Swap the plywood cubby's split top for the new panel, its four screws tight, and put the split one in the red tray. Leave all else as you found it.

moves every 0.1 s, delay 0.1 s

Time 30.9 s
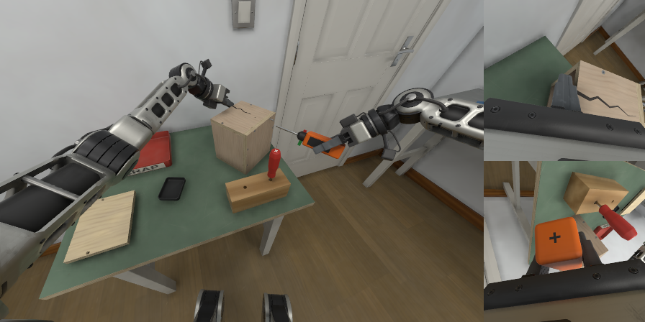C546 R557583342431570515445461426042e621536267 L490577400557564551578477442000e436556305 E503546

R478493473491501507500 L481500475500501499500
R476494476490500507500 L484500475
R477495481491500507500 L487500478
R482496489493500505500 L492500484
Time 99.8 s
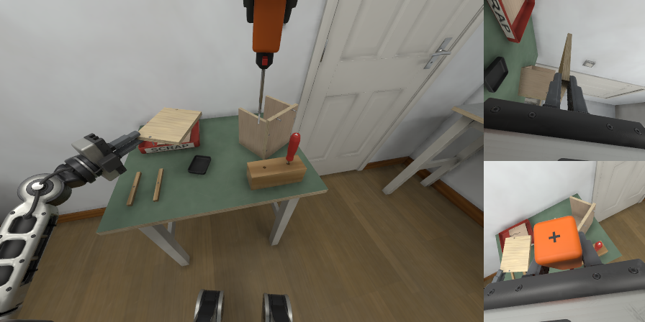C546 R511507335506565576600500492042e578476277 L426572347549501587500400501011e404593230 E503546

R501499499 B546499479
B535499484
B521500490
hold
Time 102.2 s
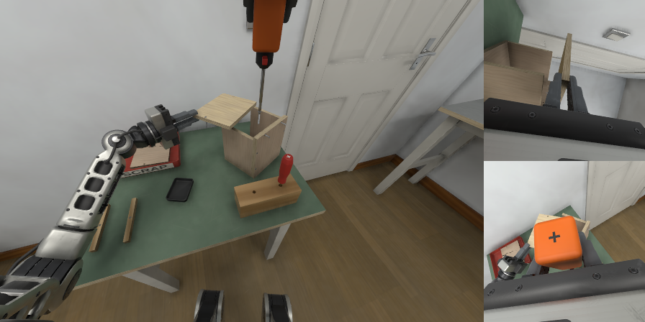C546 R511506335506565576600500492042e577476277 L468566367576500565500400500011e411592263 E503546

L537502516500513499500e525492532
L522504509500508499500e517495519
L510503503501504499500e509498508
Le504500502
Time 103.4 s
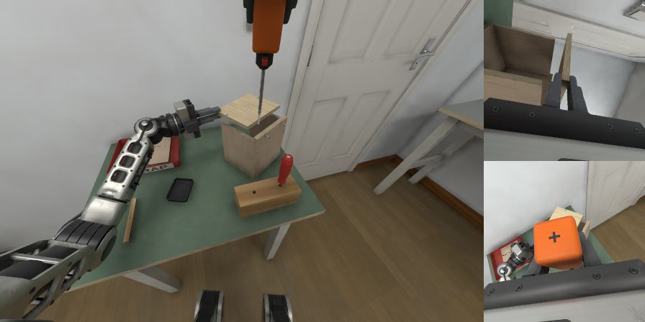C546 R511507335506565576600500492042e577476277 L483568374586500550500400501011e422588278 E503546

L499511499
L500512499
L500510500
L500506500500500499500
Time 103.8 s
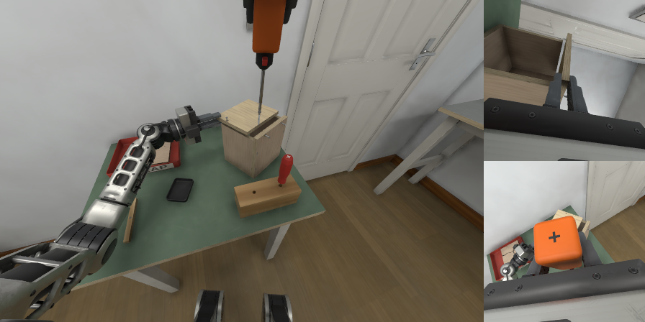C546 R511507335506565576600500492042e578476277 L482574374586501550500400501011e423589277 E503546

L500503500500500500521
hold
hold
hold
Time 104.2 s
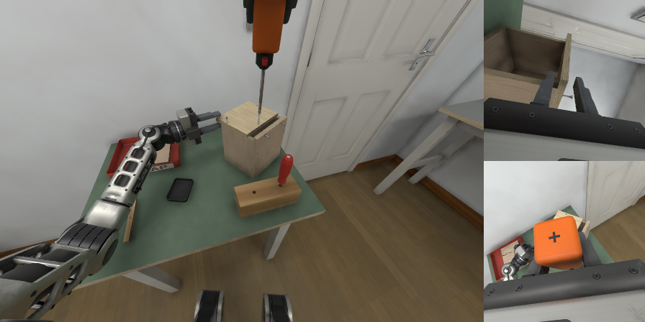C546 R511507335506565576600500492042e577477277 L482575374586501550500400501032e423590276 E503546

L501501501
L503500504500499500500
L506499509500498500500
L509500515500497500500
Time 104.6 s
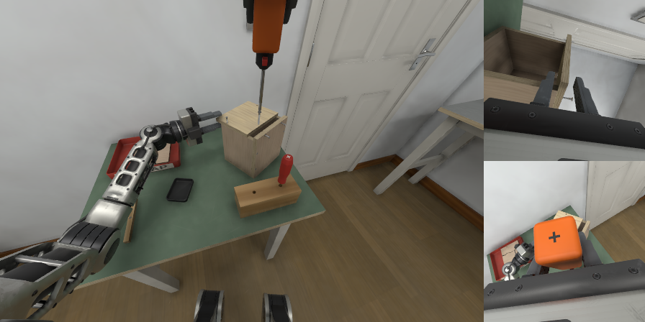C546 R511507335506565576600500492042e578476277 L483575375586501551500400501032e424589277 E503546

L510500519500496500500
L511500520500495500500
L509500517500496500500
L506500511501498500500
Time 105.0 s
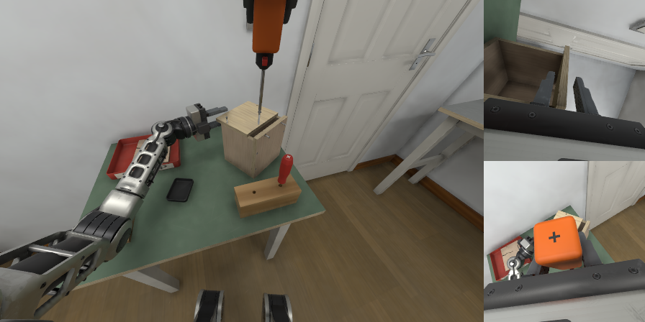C546 R511507335506565576600500492042e577476277 L488575383583501556500400501032e429587282 E503546

L503500506
L501500502500499500500
hold
L500500500
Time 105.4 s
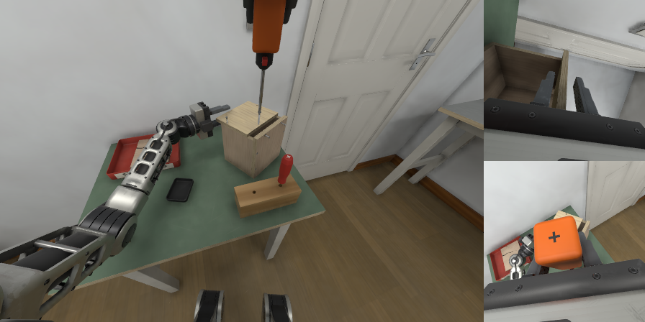C546 R511507335506565576600500492042e577476277 L489575386582500557500400501032e431586284 E503546

L500500500500500500468
hold
hold
hold
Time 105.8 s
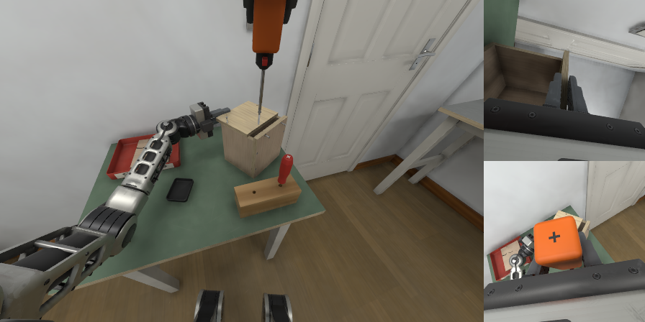C546 R511507335506565576600500492042e577476277 L489575386582500558500400501012e431586284 E503546

hold
hold
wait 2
L499500499
hold
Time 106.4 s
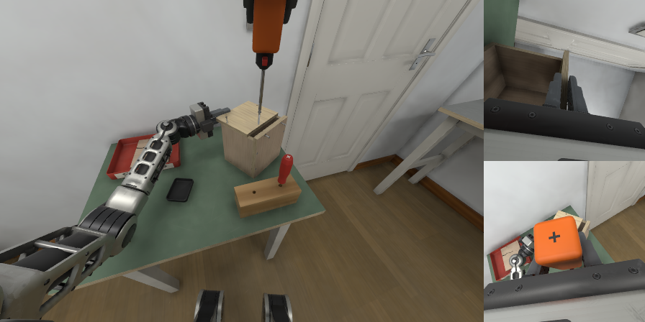C546 R511507335506565576600500492042e577476277 L489575386582500558500400501012e431586284 E503546

hold
hold
hold
R501501508500499500500 L501500499
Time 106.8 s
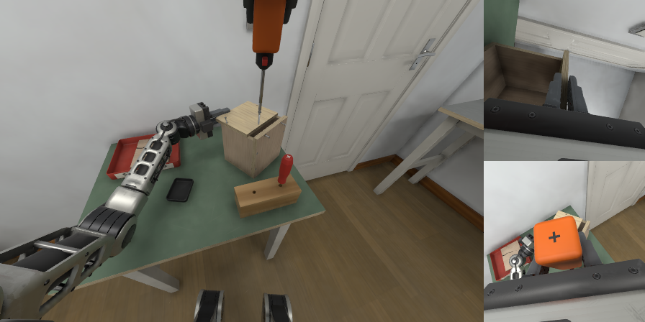C546 R511507335506565576600500492042e577476277 L489575385582500558500400501012e431587284 E503546

R503504519500498500500
R505508534500496500500 L502500498
R506510546500494500500 L503500498
R507511554499492500500 L503499498
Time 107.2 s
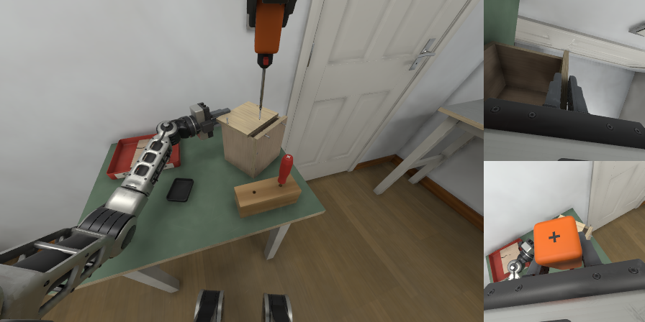C546 R512509346503565576600500496042e578480280 L490575385582500558500400501012e431587283 E503546

R507511557500491500500 L503499498
R507511558501490500500 L503500498
R507511557501490500500 L503500497
R507513556501489500500 L504499497e503503498
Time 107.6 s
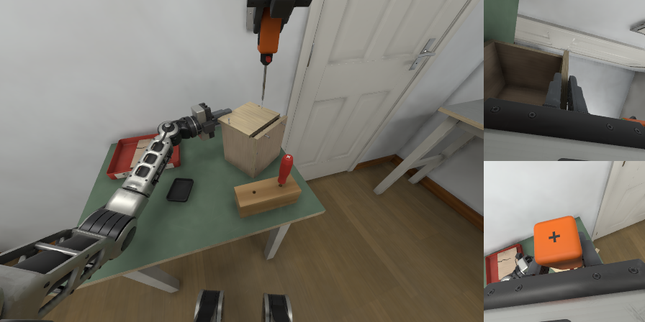C546 R516515372493566575599500510042e578490289 L491575384582500558500400501012e431587283 E503546

R506516554501488500500 L504499497
R505518545501489501500 L504500496
R503518533502490501500 L504500496
R500512519502493500500 L504499496
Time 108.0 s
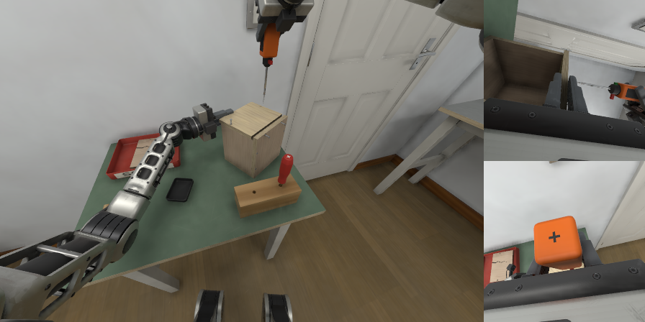C546 R518523394480566573596500526042e573502297 L492575383582500558500400501012e432588282 E503546

R500506508 L504499496
L503499497
R499499499500499500500
hold
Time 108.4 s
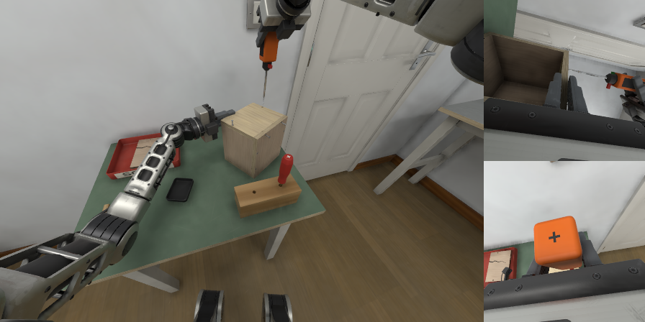C546 R519526397477565573595500531042e571506299 L494575382582500558500400501012e432589281 E503546

hold
L501500499
hold
hold
R500498498
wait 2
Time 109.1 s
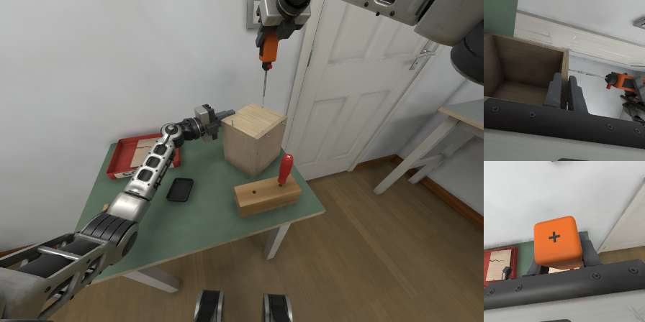C546 R518526397476565572595500531042e571506299 L494575381582500558500400501012e432589281 E503546

hold
R500499500
R500500500
R499503499
R499505499500500501500
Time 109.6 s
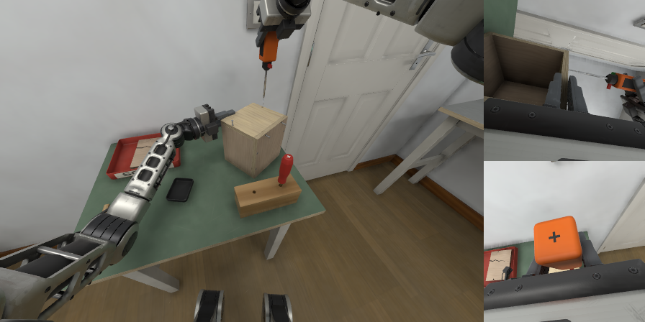C546 R518526397476565572595500531042e571506299 L494575381582500558500400501012e432589281 E503546

R500505499
R501505499
R500505499
R500506500
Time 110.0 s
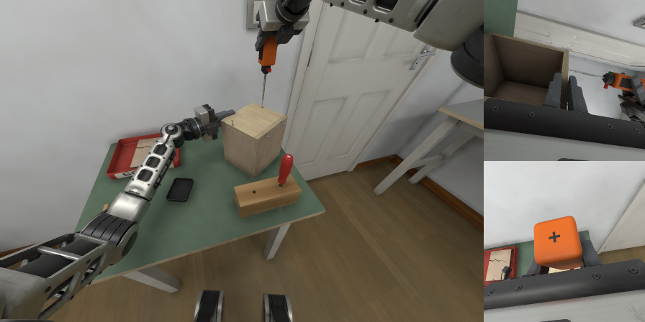C546 R518529397476565572595501531042e572507299 L494575381582500558500400501012e432589281 E503546

R501506500
R501506499e502498499
R501505499
R500504499500500499500
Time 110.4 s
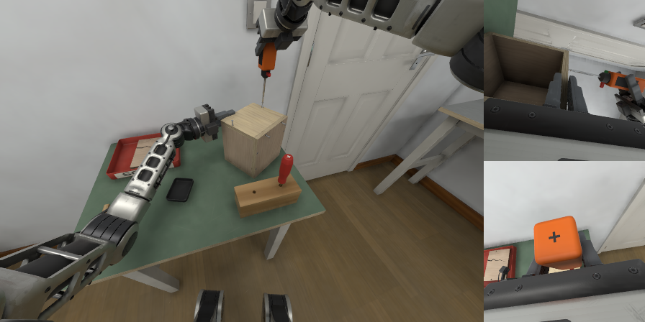C546 R518532397476565572595501531042e573508299 L494575381582500558500400501012e432589281 E503546

R500505499499500499500
R500506499
hold
R501507500
